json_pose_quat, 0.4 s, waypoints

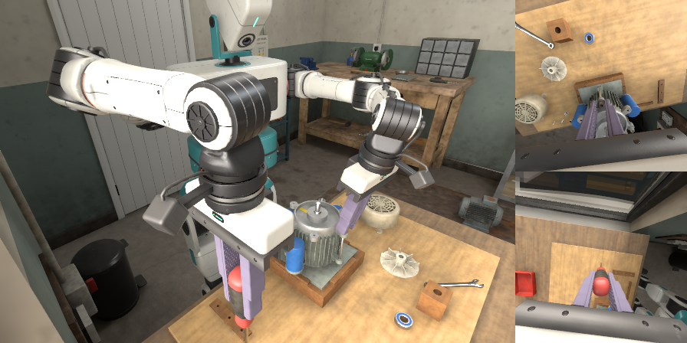R 583 -299 260, 0 0 -100, -98 -18 0, 29. L 510 9 185, -21 -4 -98, 10 -99 2, 18. Base. Camera 808 -420 597, -73 49 -49, 57 82 -2
{"right": {"position": [0.583, -0.299, 0.260], "rotation": [0.001, -0.767, 0.641, 0.001], "gripper": 0.029}, "left": {"position": [0.510, 0.009, 0.185], "rotation": [0.013, 0.993, 0.051, -0.105], "gripper": 0.018}, "base": [0.000, 0.000, 0.000]}

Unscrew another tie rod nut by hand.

{"right": {"position": [0.583, -0.299, 0.261], "gripper": 0.000}, "left": {"position": [0.509, 0.009, 0.185], "rotation": [0.042, 0.973, -0.206, -0.096], "gripper": 0.009}}
